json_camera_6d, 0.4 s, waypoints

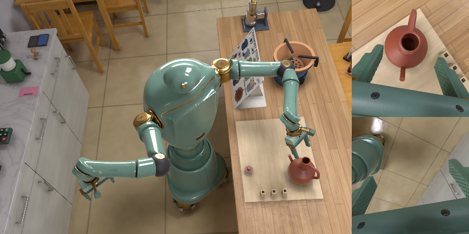R -323 310 1509, 12 53 84, -78 57 -26, 110. L 608 161 1688, 45 74 50, -72 63 -30, 79. Base. Camera 1821, -12 -54 -84
{"right": {"position": [-0.323, 0.310, 1.509], "rotation": [0.618, 0.622, -0.482, -0.778, 0.573, -0.258], "gripper": 0.110}, "left": {"position": [0.608, 0.161, 1.688], "rotation": [0.533, 0.226, -0.815, -0.720, 0.628, -0.296], "gripper": 0.079}, "base": [0.000, 0.000, 0.000]}

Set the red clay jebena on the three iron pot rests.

{"right": {"position": [-0.323, 0.310, 1.509], "rotation": [0.618, 0.622, -0.482, -0.778, 0.573, -0.258], "gripper": 0.110}, "left": {"position": [0.643, 0.214, 1.717], "rotation": [0.549, 0.205, -0.810, -0.698, 0.645, -0.311], "gripper": 0.079}, "base": [0.000, 0.000, 0.000]}
